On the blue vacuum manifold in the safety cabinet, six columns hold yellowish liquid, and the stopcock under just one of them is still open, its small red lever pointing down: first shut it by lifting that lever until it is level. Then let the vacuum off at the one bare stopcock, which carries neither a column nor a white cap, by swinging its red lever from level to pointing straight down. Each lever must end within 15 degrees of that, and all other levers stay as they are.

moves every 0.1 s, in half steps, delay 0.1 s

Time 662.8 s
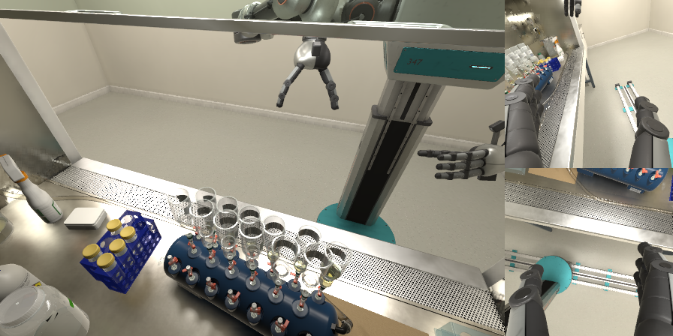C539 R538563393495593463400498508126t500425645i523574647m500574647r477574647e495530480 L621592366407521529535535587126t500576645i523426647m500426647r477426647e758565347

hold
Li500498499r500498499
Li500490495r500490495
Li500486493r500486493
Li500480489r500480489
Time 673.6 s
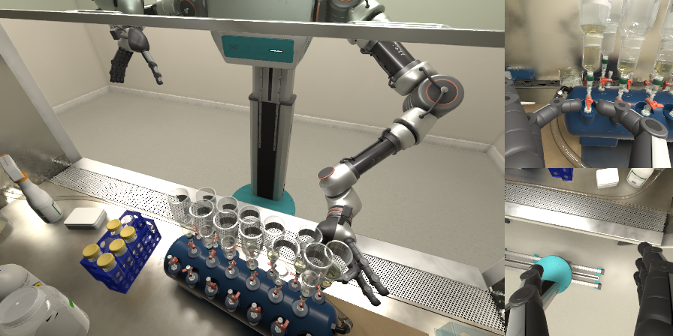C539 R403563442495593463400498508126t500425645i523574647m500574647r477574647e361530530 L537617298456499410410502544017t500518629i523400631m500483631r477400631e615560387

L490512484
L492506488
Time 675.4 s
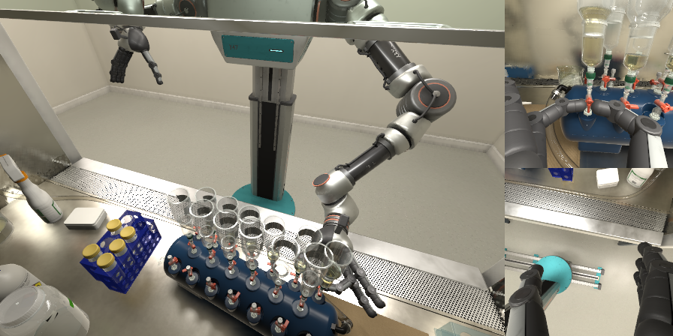C539 R403563442495593463400498508126t500425645i523574647m500574647r477574647e361530530 L535619295457500410410502543005t500512629i523401633m500490631r477401633e612562386

Lt500497498i500499499m500507497r500499499
Lt500496498i500499499m500508496r500499499
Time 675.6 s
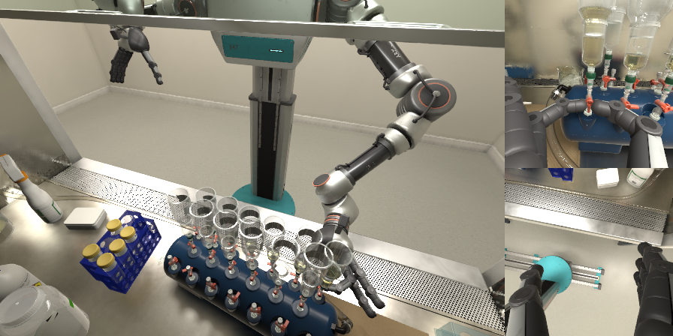C539 R403563442495593463400498508126t500425645i523574647m500574647r477574647e361530530 L535619295457500410410501543005t500512629i523402634m500490631r477402634e612562386

Li500499499r500499499
Lt500495497i500499499m500509495r500499499
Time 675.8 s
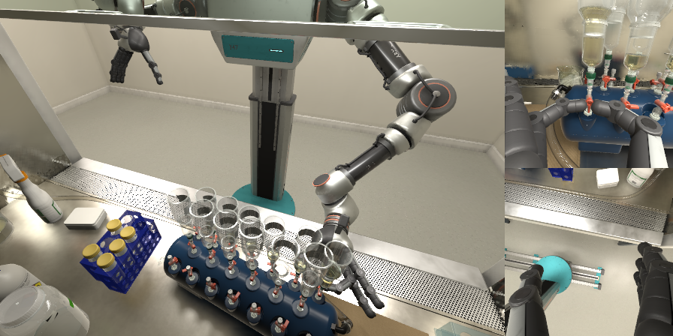C539 R403563442495593463400498508126t500425645i523574647m500574647r477574647e361530530 L535619295457500410410501543005t500512629i523404635m500490631r477404635e612562386

hold
Lt500494496i500499499m500511494r500499499
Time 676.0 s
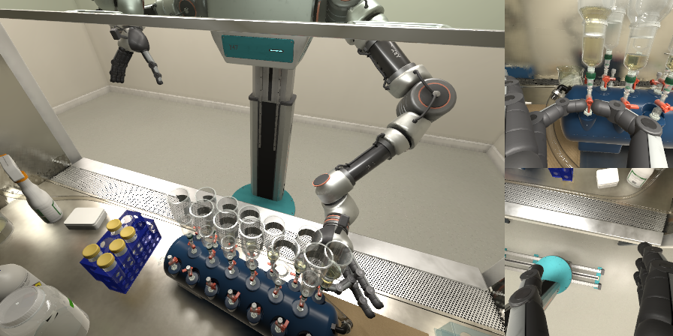C539 R403563442495593463400498508126t500425645i523574647m500574647r477574647e361530530 L535619295457500410410501543005t500512629i523406636m500490631r477406636e612562386

hold
Lt500493496m500512493
Li500498498m500513492r500498498
hold
Lt500492495i500498498m500515491r500498498
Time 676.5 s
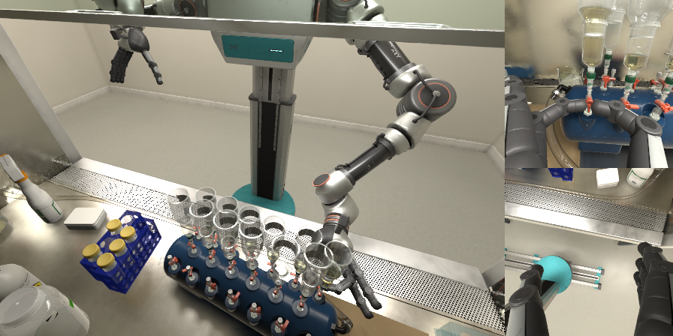C539 R403563442495593463400498508126t500425645i523574647m500574647r477574647e361530530 L535619295457500410410501543005t500512629i523408638m500490631r477408638e612562386

hold
Lt500491494i500497498m500516490r500497498
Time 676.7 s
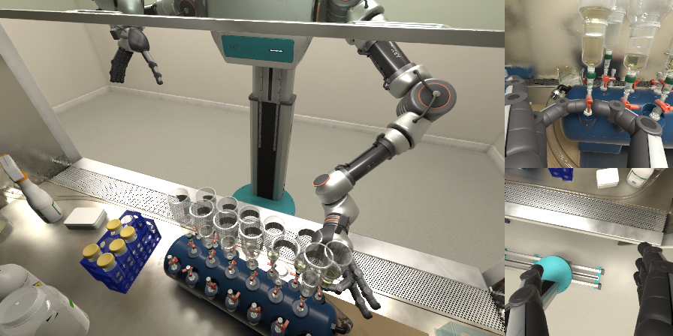C539 R403563442495593463400498508126t500425645i523574647m500574647r477574647e361530530 L535619295457500410410501543005t500512629i523409639m500490631r477409639e612562386

hold
Lt500490494i500497498m500518489r500497498
hold
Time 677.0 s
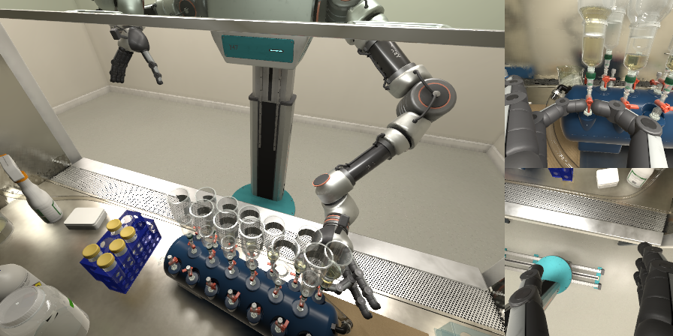C539 R403563442495593463400498508126t500425645i523574647m500574647r477574647e361530530 L535619295457500410410501543005t500512629i523407637m500490631r477407637e612562386

L498500499503498503500t500489493m500519488
L498500499505496507500t500489492i500501500m500520486r500501500
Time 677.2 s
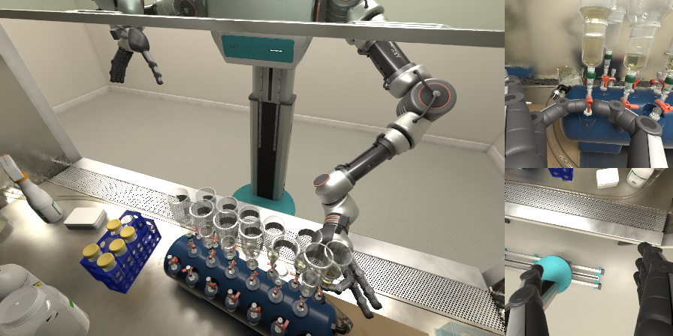C539 R403563442495593463400498508126t500425645i523574647m500574647r477574647e361530530 L535619295457500410410501543004t500512629i523407637m500490631r477407637e612561386

L498500499505492512500
L497500500509488518500t500488491i500501501m500521485r500501501
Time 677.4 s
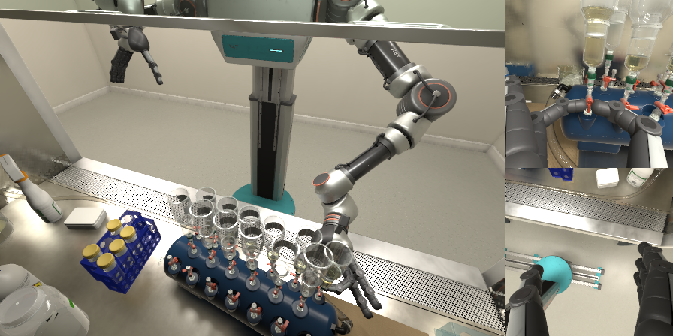C539 R403563442495593463400498508126t500425645i523574647m500574647r477574647e361530530 L535619295459501409409497541004t500512629i523408638m500490631r477408638e611562386

L497500500513484521500t500487491i500505503r500505503
L497500500516482524500i500506504m500522484r500506504
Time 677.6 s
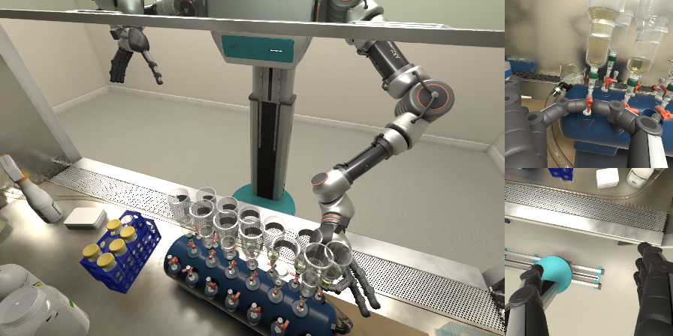C539 R403563442495593463400498508126t500425645i523574647m500574647r477574647e361530530 L535619295463501407407489536005t500512629i523407637m500490631r477407637e611563386

L497500500518484528500i500504502m500523483r500504502
L498500499520486529500t500487491i500504502m500524482r500504502
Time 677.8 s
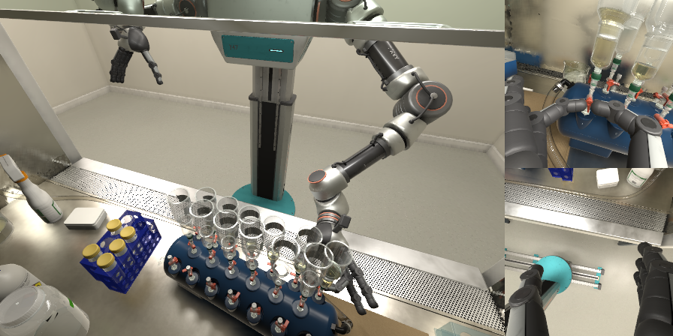C539 R403563442495593463400498508126t500425645i523574647m500574647r477574647e361530530 L535619295469504405407479529004t500512628i523412640m500490631r477412640e610564386

L498500499519492531500t500486491i500504502m500525481r500504502e501494496
L498500499520496532500i500505503m500525480r500505503
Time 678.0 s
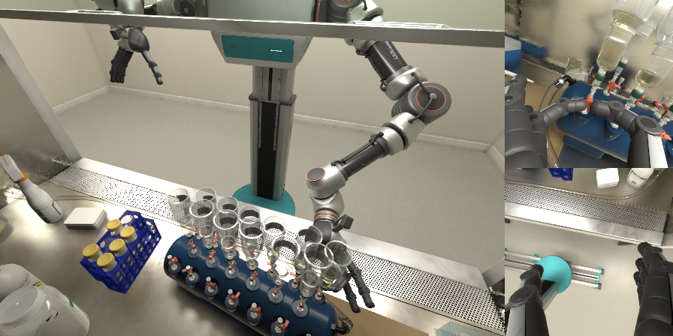C539 R403563442495593463400498508126t500425645i523574647m500574647r477574647e361530530 L535619295473507404409466523004t500512628i523414641m500490632r477414641e610563386

L498500499520498532500t500486490i500505503m500526479r500505503
L498500499517498532500
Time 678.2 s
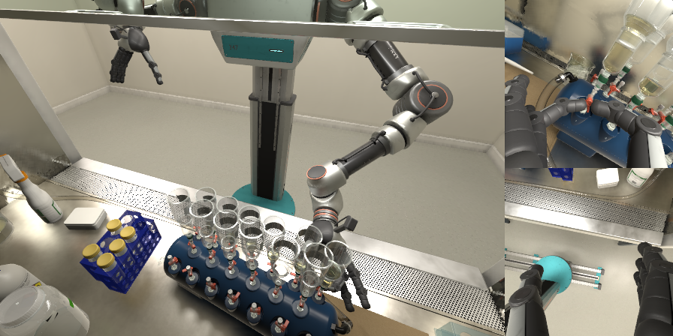C539 R403563442495593463400498508126t500425645i523574647m500574647r477574647e361530530 L535619295473511404413454519004t500511628i523417643m500489632r477417643e611563386

L498500499517498532500
L498500499519498534500
